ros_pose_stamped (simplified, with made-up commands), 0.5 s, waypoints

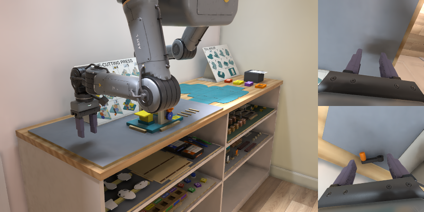R 573 -379 898, -3 3 -100, -65 76 5, 79. L 294 227 899, 0 0 -100, 1 100 0, 46. Base. Camera -540 832 1307, 60 -74 -30, -77 -63 0
right_pose: {position: {x: 0.5733, y: -0.3792, z: 0.8975}, orientation: {x: 0.348, y: -0.937, z: -0.021, w: 0.008}}
right_gripper: {position: 0.0788}
left_pose: {position: {x: 0.2936, y: 0.2268, z: 0.8991}, orientation: {x: 0.006, y: 1.000, z: -0.002, w: 0.001}}
left_gripper: {position: 0.0457}
base: {forward: 0.0000, left: 0.0000, turn_left: 0.000}

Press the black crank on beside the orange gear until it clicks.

right_pose: {position: {x: 0.5717, y: -0.3755, z: 0.8659}, orientation: {x: 0.348, y: -0.937, z: -0.021, w: 0.008}}
base: {forward: 0.0001, left: 0.0001, turn_left: 0.000}
